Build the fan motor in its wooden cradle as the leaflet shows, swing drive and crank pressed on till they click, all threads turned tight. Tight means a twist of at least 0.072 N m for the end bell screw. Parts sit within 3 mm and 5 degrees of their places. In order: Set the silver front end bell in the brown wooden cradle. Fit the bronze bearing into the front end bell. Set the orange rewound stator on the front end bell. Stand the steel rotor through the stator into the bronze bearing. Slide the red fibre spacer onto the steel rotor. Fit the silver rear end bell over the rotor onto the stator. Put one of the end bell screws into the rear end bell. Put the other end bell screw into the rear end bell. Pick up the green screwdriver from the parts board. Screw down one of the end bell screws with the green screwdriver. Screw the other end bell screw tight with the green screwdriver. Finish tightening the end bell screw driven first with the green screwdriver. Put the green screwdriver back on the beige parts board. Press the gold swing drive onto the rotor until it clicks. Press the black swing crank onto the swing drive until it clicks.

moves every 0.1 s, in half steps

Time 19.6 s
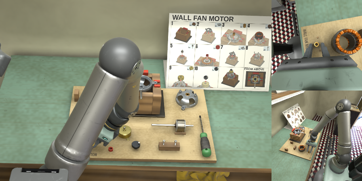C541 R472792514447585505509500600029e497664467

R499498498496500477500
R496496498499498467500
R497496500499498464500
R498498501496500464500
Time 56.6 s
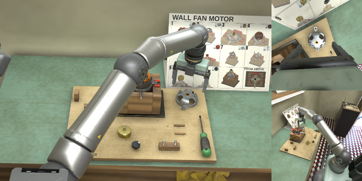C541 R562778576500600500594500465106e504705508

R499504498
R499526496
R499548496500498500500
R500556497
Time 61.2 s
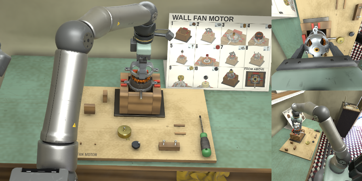C541 R516753570499600500501500400086e466672497

hold
R500504497500502500500
R500510497
R499516498
R499522498
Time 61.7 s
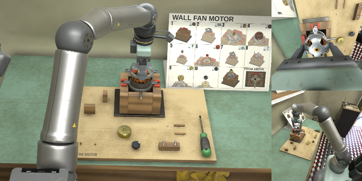C541 R516755569499600500500500400086e466672498

R500524500
R500524500
R500522500
R500518500
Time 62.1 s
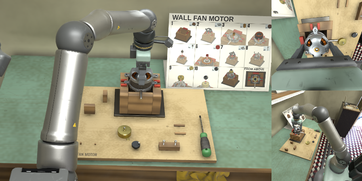C541 R516760569500600500500500400086e467673499

R500512500
R500506500
hold
R500502500
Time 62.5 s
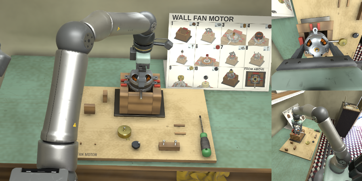C541 R516762569500600500500500400086e467674499

hold
hold
R500502500500500500512
hold
hold
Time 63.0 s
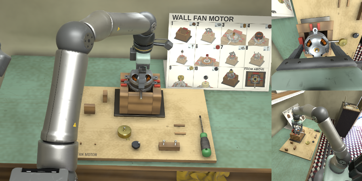C541 R516762569500600500500500400098e466674499

hold
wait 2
R500478500
R500452500
R500428500
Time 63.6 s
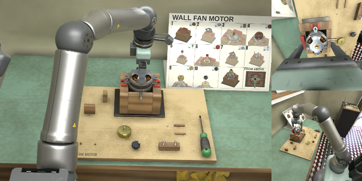C541 R516755569500600500500500400098e466673498

R503420495500500500460
R514442464500500500460
R524476433498500501460
R530506417498500501470
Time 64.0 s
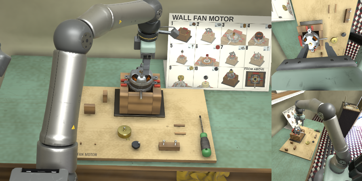C541 R520745559499600500500500400043e467667490

R530524415
R530538417
R530548420
R528556424
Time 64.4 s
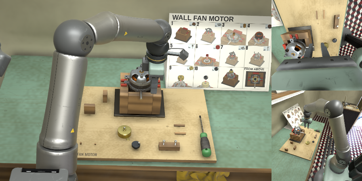C541 R526754541499600500500500400028e468662482

R526558426
R526560426499498498500
R525560427
R525558430
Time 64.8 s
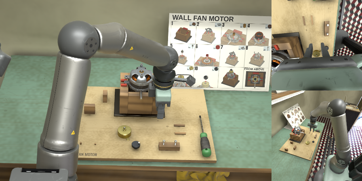C541 R531766527500600500501500400028e471660478

R524556433
R520550446
R513542463
R506530479
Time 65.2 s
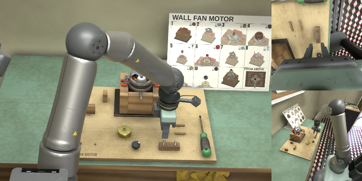C541 R536778514500600500501500400028e476661479

R504518492
R502508499
R500502500
hold
hold
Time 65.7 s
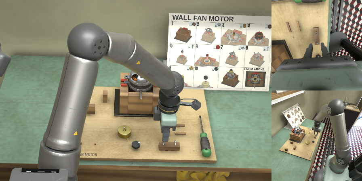C541 R536780513500600500501500400028e477662479

R502514499
R500526497
R499526498
R499518498
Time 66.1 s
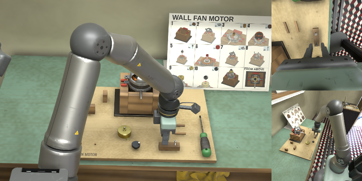C541 R536784513500600500501500400028e478663481

R500510500
R500504500
R500502500
R500502500500500500472
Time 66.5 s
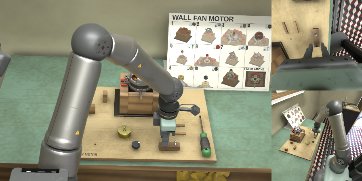C541 R536785513500600500501500400028e479664482

R500500500
hold
hold
hold
hold
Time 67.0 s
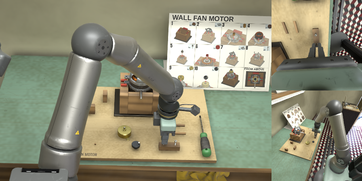C541 R536785513500600500501500400008e479664482

R500476500
R497452505
R483438527
R470438551
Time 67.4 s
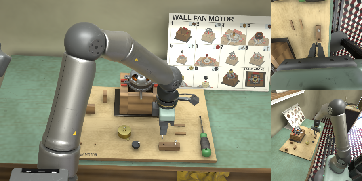C541 R534775517500600500501500400008e475661478

R460442568
R457446573
R455450577
R455450577
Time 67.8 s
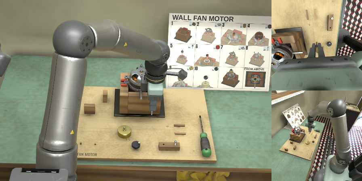C541 R524763534500600499501499400008e468660478

R455450577
R454450575
R454450575
R455452577500502500500
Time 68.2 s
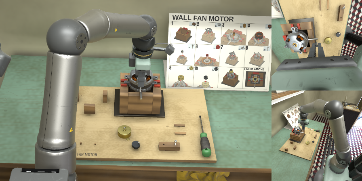C541 R514751551500600499501499400008e464661482

R453460578
R453470578
R462486566
R471502553e487524534
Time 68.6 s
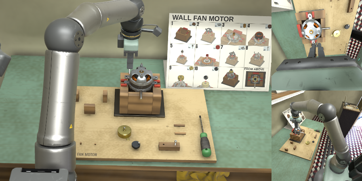C541 R504746566500600499500499400008e461666489

R482514531
R490520513
R498518504
R500514503
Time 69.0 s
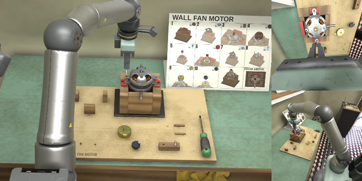C541 R503750570500600499500499400008e460668493

hold
hold
hold
R500504497
R500508497
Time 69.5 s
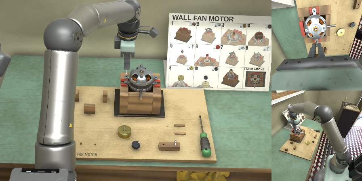C541 R503751569500600499500499400008e460669494

R500512500
R500514500
R500512500
R500508500
